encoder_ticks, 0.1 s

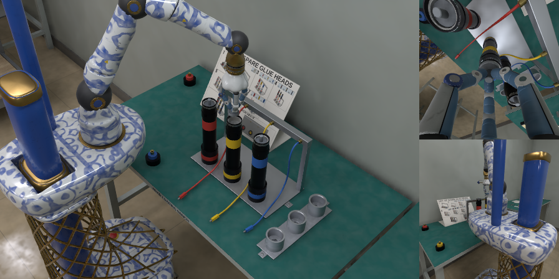R joints 20 23 -21 99 9 60 23, 427 -268 1064, -1 1 -100, 39 -92 -1, 8, tips 0 -12 146, 11 6 146, -10 6 147. Torso joints 595. Base. Camera -512 -1198 2132, 49 55 -68, 74 -67 0
2274,2314,1812,3176,2155,2726,2312,8,0,-12,146,11,6,146,-10,6,147,595,0,0,2048

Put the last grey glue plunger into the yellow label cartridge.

2287,2318,1811,3175,2157,2723,2291,0,0,-4,142,2,2,141,-1,-3,141,595,0,0,2048
